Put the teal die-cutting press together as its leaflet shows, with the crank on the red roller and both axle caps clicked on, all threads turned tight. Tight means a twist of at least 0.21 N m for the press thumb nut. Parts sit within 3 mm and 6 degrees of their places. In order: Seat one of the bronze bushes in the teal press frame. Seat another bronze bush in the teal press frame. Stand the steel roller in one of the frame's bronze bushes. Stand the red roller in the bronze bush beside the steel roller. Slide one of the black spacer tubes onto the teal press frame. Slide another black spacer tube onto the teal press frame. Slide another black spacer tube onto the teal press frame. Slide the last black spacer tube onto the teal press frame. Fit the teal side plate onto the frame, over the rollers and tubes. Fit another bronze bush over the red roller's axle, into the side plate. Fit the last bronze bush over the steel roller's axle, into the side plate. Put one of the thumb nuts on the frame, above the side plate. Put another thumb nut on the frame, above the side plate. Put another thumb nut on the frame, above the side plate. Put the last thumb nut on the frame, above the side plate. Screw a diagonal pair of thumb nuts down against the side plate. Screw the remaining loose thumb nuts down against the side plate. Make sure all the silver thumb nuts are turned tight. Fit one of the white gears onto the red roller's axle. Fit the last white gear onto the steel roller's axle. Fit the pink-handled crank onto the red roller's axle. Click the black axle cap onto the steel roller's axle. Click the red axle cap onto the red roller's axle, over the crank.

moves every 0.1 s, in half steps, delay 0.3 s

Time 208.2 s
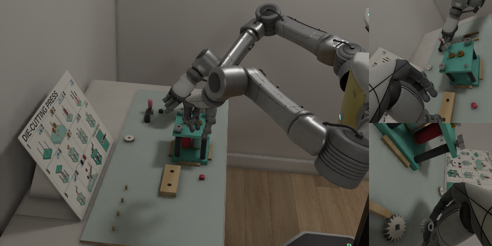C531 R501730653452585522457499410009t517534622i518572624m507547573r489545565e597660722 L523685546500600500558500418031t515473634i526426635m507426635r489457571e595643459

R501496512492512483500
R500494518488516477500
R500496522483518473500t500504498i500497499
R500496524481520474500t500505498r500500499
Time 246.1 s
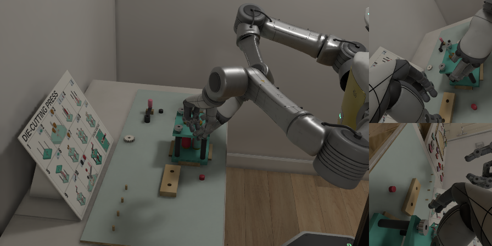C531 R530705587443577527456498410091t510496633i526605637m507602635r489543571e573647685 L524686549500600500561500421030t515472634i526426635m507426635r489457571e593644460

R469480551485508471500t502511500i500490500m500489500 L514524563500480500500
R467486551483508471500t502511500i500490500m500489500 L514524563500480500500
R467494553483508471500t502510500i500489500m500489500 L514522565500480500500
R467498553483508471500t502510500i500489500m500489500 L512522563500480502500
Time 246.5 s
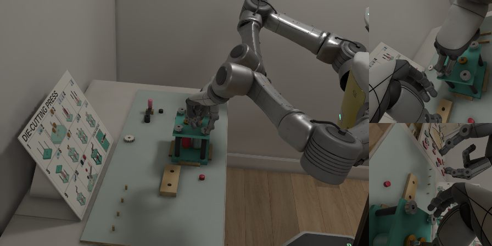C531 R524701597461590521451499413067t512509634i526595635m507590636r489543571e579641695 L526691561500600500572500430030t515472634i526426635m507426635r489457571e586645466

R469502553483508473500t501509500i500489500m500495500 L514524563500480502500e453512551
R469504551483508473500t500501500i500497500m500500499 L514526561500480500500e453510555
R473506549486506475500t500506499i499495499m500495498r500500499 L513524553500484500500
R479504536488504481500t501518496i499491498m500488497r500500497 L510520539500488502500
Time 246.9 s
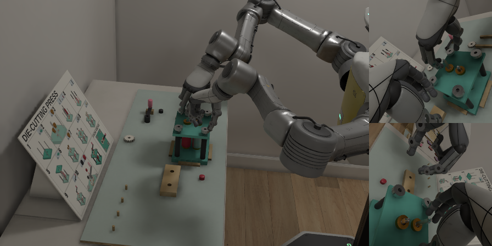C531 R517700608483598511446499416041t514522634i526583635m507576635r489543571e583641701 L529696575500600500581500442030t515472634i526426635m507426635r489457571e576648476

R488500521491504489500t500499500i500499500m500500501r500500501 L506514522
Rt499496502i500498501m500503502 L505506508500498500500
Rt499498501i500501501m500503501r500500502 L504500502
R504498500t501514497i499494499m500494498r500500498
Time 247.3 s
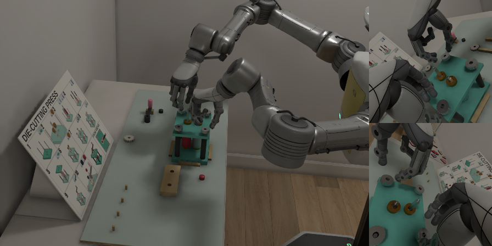C531 R512702617499600501443500418020t516534632i525573634m507568633r489544569e584643704 L531701585500600500587500451030t515472634i526426635m507426635r489457571e569650484

Rt500501500i500499500m500501500r499500500
Rt499495501r500500501
hold
R502500498 L502498502
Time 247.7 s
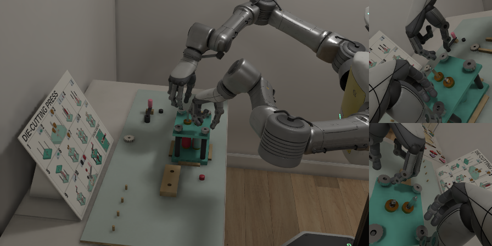C531 R512701617500600500442500419019t516535632i525572635m507569634r489543570e584643704 L531702585500600500588500452030t515472634i526426635m507426635r489457571e569650484

hold
hold
hold
R504502500500492500500 L502502500500492500500
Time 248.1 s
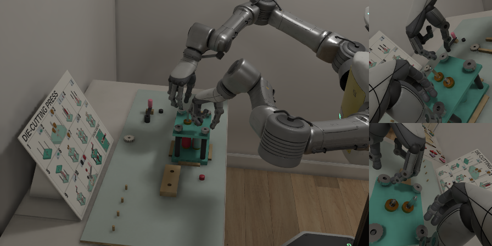C531 R512702617500600500442500419029t515528634i525573635m507574635r489543572e584643704 L531702586500600500587500452030t515472634i526426635m507426635r489457571e569650484

R504508500500484500500 L502506500500484500500
R502512502500480500500 L500510500500480500500
R502512502500478498500 L500512500500480500500
R502514500500472498500e485522485 L502514502500474500500
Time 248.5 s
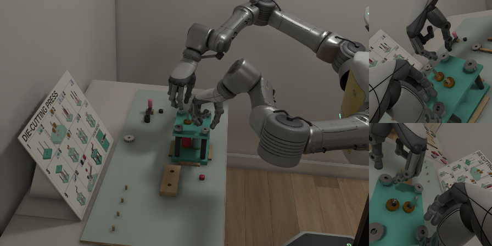C531 R512703617500600500447500415029t515528634i525573635m507574635r489543572e584645704 L531702586500600500590500457030t515472634i526426635m507426635r489457571e568651485

R502516500502466500500 L504516500500466500500
R502514500500462500500 L504514500498462502500
R502508500500458500500t500502500i500499500m500499500 L502508502498458502500t500499500i500501500m500502500
R500502502500434500500t501505500i500495500m500495500 L502502504498432500500t501496500i500504500m500505500e470490567
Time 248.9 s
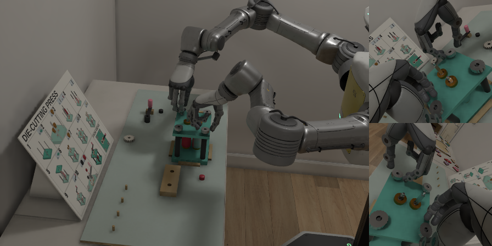C531 R512706617500600500465500406030t515528634i525573635m507574635r489543572e581649702 L531706586500600501597500475030t515472634i526426635m507426635r489457571e566653489

R500498500500420500500 L502500502500420500500m500505500
R502500500500482500500t501504500i500495500m500495500 L502498502498484500500t501496500i500504500m500505500
R502500500502562500500t499500500i500499500m500499500e526468536 L502498500498562500500t500501500i500504500m500505500e521506446
R506496499502596500500t500506499i499496499m500498499r500500498e541430546 L504496496498596500500i500504500m500500499
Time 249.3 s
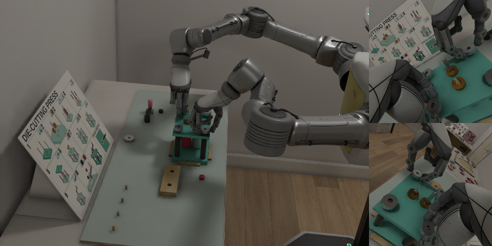C531 R512707617500600500510500400023t515531634i525571636m507570635r489543572e575657695 L531707586500600501598500520024t515470634i526429635m507430636r489457571e560652501

R506496499500596500500t501512496i499492497m500495497r500500497 L504496496500596500500t500496499i499500500m500502499
R502498500500592502500t501516495i499491497m500492496r500500497 L502498498502592500500t501490498i499504499m500505498r500500498
R504498500498590502500t501515495r500500497 L502498500502590500500t501484496i498508497m499509497r500500497
R506496499498588502500t501516496m500492498r500500497e503504506 L502498500504590500500t501483495i499510497m499509496r500500497
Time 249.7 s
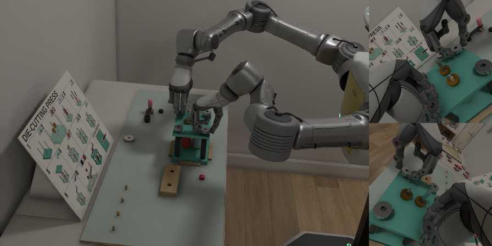C531 R512708617501600501457502410021t516532634i525570635m507570635r489544570e582646702 L531707585500600499594499467024t515470634i526430636m507431636r489457571e566653488

R504496500498590502500t501516496i498492498r500500497 L502498500504592500500t501484495r500500497
R504496500498596502500t501515496r500500497 L502498500502596500500t501486496m500508497r500500497
R504496498500598502500t500507498i499496499m500496498r500500499 L500498500502598500500t500493498i499504499m500504499r500500499
R502498498502598502500t500499500i500499500m500500499r500500502 L500498500502598500500t500501500i499500500m500500501r500500502e471546531
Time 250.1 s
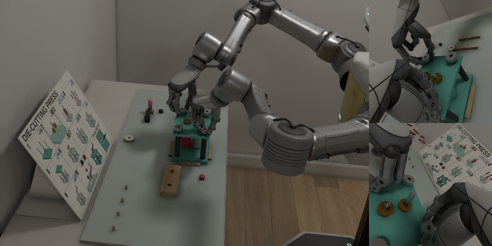C531 R512708617502600500410502456020t516533634i526569635m507569635r489544566e583643702 L530707585500600499554499416020t516467634i526430635m506433635r489457568e571653480

R502496498502568502500i500500499m500501500 L502496500502568500500i499499500m500499500
R502496498502492502500t500499500i500501500m500501500 L502498500502494498500t500501500m500499500
R504496500502428500500m500501500 L504498500498428498500t500501500i500500499m500499499
R507498505500402500500t500500499i500502500m500502499 L506496501498402500500t500502500i500499500m500498500
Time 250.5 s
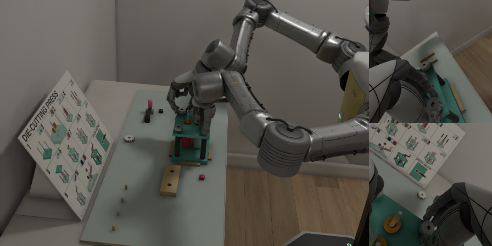C531 R512708617500600499402501518023t515531634i526570635m507570635r489543567e578642692 L530707585499600500493500400023t515468634i526428636m506431636r489457568e568658484

R502498504498400500500i500502499e527508546 L506496503500400502500t500502500i500498500m500497500e507510487
R500498502498404500500i500501500m500501500 L504498502502406502500i500498500
R500498500498408500500m500501500 L502500502502410504500i500499500
R500498502498412500500t500499500r500500501 L502496502500410504500t500501500m500499500r500500501
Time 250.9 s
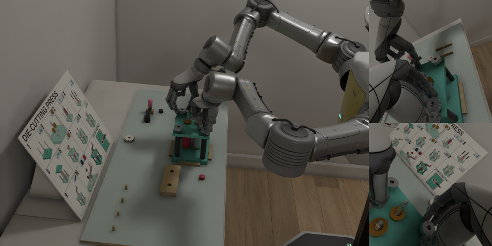C531 R513708617501600501409501459026t515530634i526573635m507573635r489544567e583644702 L531707585501600499551498414026t515470634i526427636m506428636r489457569e571655480

R500496502498412500500t500498501r500500502e477562492 L502496504500410502500i500501500m501499500r500500502
R500496500498408500500i500499500r500500504e464596479 L500496504500408502500i500502500m501501500r500500503
R500500500498402498500t500502501i500496500m500497501 L500498504498402502500t500497501i500505500m501505500r500500502
R502500500498396498500t501505500i500495500m500493501 L502498504498396502500i500506500m500506500e459476600
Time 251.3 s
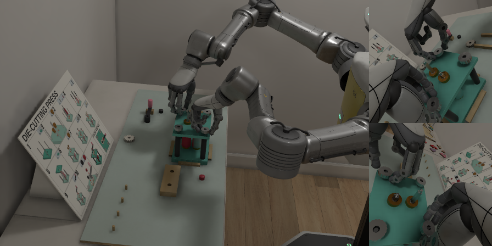C531 R512707617500600502453501412027t515529634i526573635m507574635r489544568e582649703 L531707585501600500593499463029t515471634i526426636m506427636r489457569e566657486

R504496498498452500500t501505500i499499500m500496500 L502496502498454502500t501496501i500506500m500506500e485468550
R506496497500540500500t501505500m500499500 L502494502498542502500t500498499i500502499m500501499
R506496499502590500500t500504499i499496499m499498499 L506494497498590502500t501490497i499503499m500503498r500500499
R506496499500598500500t501509497i499491498m499493498r500500497e536440543 L504496498500598502500t502484495i499506498m500506497r500500497
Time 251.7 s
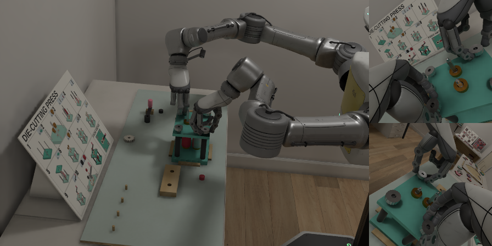C531 R511708617500600500509500400022t515531634i526571636m507569636r489544571e575661695 L530708586500600501598499520023t515471635i526432636m507432636r489457571e560653501

R504498500498596500500t501515495i499488497m499489496 L500496498502596500500t501483495i498510497m499509496
R506498499498594502500t501516495r500500497 L500496498502596500500t501484495r500500497
R506498497498594502500t501516495r500500497e498516502 L500496498502596500500t501484496m500509497r500500497
R504496498498596502500t501516495r500500497 L500496498504596500500t501484496i499510497r500500497
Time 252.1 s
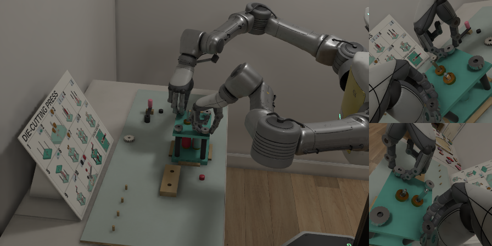C531 R512708617501600502444502417020t516533634i526570636m506569636r489544569e582650704 L531708586500600499589499454021t516467634i526431636m507431635r489457569e567655485

R504496498498598502500t501515495r500500497 L500496498504598500500t501485496r500500497
R504496498500598502500t500507498i499495499m500496499r500500499 L498496498502598500500t500493498i499504499m500504498r500500499e485522515
R502496496502602502500t500499500i499500500m500501500r500500502 L498496498502600500500t500500499i499500500m499500500r500500502e467552537
R502496496502566502500i500501500 L502496500504566498500t500501500i499499500
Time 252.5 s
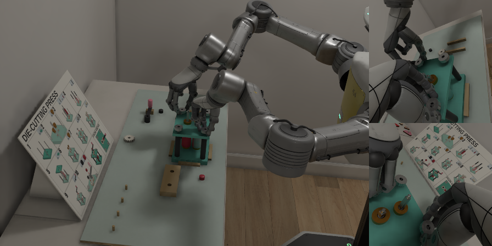C531 R512708617501600499404501473019t516534634i526570636m506569635r489544565e581651702 L531708585500600499537499407020t516467634i526431635m507431636r489457565e571653480

R502496498502486500500m500501500 L502496500502488498500t500501500m499499500
R504496502502422500500t500501500i500502500m500501500 L504498500498422500500t500501500i500500499
R506496503500400500500t500500499i500502500m500502500 L506496503498400502500t500502500i500500499m500498500
R502498504500396500500t500498500i500504500m500504500 L504496504502398502500t500502500i500499499m500497499
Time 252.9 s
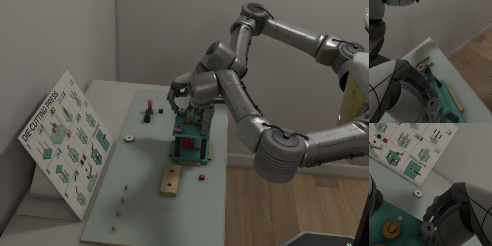C531 R512708616501600499400501510024t515530634i526571636m506570636r489544567e577651696 L530708585501600500501500400024t515469634i526428636m506430636r489457567e568659483

R500500500498398500500 L502498502502400502500t500502500
R498498500498404500500 L502498502502402502500r500500501
R498496502498404500500t500499500i500500499r500500502 L502498504500402502500t500501500m501499500r500500502
R500496502498402500500t500499500i500499500m500499500r500500503e476544476 L502498504500402502500t500501500r500500503
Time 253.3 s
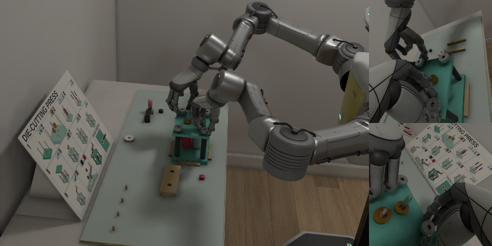C531 R512708617501600501420502440028t515530634i526574636m506574636r489544567e582653705 L531707585501600500567499426028t515470634i526427635m506427635r489457567e571657480

R500498500498400500500t500503500i499496500m501496499r500500504 L502496504498400502500t500498500i500501500m501502500r500500503
R502498500498394498500t501504500i499493500m501494499r500500502 L502498504498394502500t501496500i500505500m500504500e455482601
R504498498498422498500t501504500m500494500 L502498504498422502500i500508500e472462583
R504496496498504498500t501504500i500499499m499500500 L502496502498506502500t500501500i500503500m500504500
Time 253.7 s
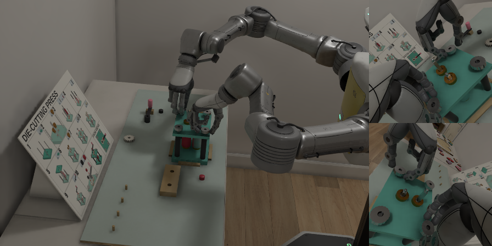C531 R512708617499600502478502402028t515529634i526573636m507573636r489544570e579659701 L531707585501600501599499489029t515471634i526427635m507427635r489457570e563657492

R506496499500576500500t500501499i500497499m500499499 L504494500498576502500i500504500m500504500
R506496499500600500500t501508498i499494499m500497498r500500498 L504496496498602502500i500499500m500504500
R504496498500600500500t501513496i498490498m500492497r500500497 L504498498500602500500t500495499i499502499m500501499
R504498498498598500500t501515495i498490497m500490496r500500497e518482522 L502498498502600500500t501488498i499506499m500504498r500500497
